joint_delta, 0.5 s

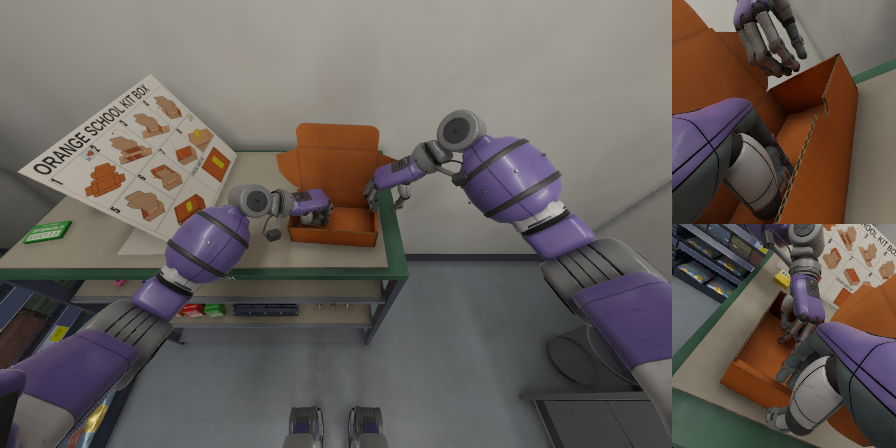R joints 63 34 -39 88 81 -83 -49, 495 -120 974, 0 0 -100, 11 99 0, 30, tips 15 24 124, 21 69 125, 4 69 125, -12 69 121. L joints 43 25 -33 92 65 -53 -36, 508 29 903, 16 -28 -95, -47 82 -32, 0, tips 21 -44 80, 19 -40 121, 6 -44 75, -10 -40 66. Torso joints 498. Base. Head 0 52. Camera 121 -1 1384, 62 0 -79, 0 -100 0

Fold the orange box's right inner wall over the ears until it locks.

R493496497487496509487500t500499500i500500500m499501500r500500500 L500497497488499503492500t501500500i498495502m500500500r500500500 B500500500 E501499
